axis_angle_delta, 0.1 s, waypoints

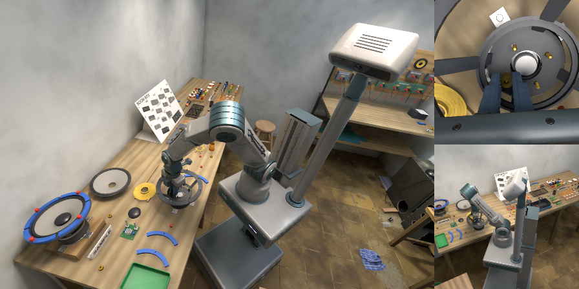R 366 -212 63, 0 0 -100, -23 97 0, 14. Base. Camera 630 359 848, -52 -59 -62, -80 59 10

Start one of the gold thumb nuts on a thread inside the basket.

position: -0.2 -0.3 -0.2; rotation: 0.00 0.00 -1.00 45.2; gripper: 0.0
base: 0.0 0.0 0.0
